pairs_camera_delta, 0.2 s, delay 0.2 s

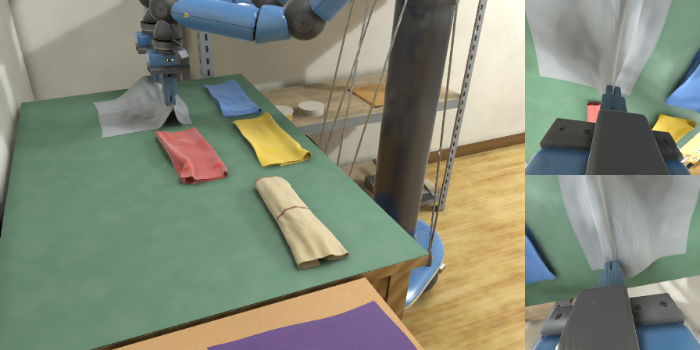R -301 -277 1376, -5 88 48, -93 13 -34, 2. L -233 -189 1222, -5 87 48, 93 -13 34, 3. Base. Camera 1312, -2 -86 -50

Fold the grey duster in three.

R: position x=-17 y=-22 z=-19 rotation rx=-1.0 ry=-1.4 rz=+2.3 grip=-2 | L: position x=-16 y=-21 z=-20 rotation rx=-1.2 ry=-1.4 rz=+2.5 grip=+2 | base forward=+0 left=+0 turn_left=+0.0
